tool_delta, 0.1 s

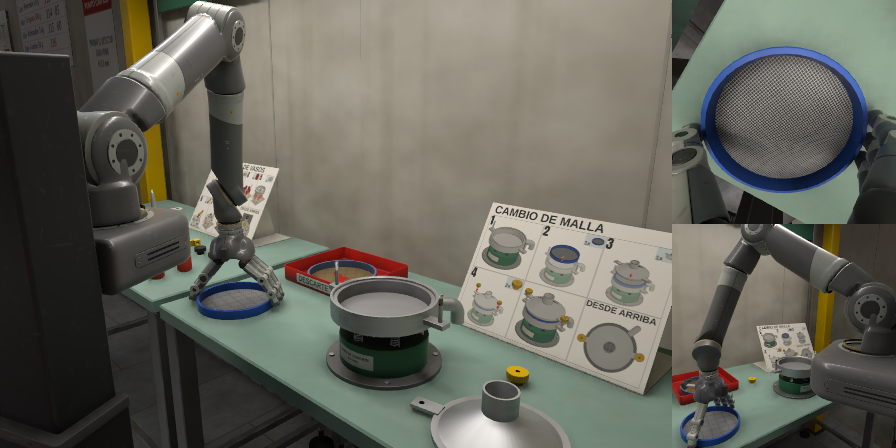R -267 527 1274, 2 100 -1, 99 -2 -11, 152, tips 0 -112 163, 30 109 166, 0 111 164, -30 110 165. Base. Camera 542, 0 25 97, 100 2 0

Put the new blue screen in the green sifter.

R500500500500500500500t500528513i500484508m500483508r500486507 B500500500
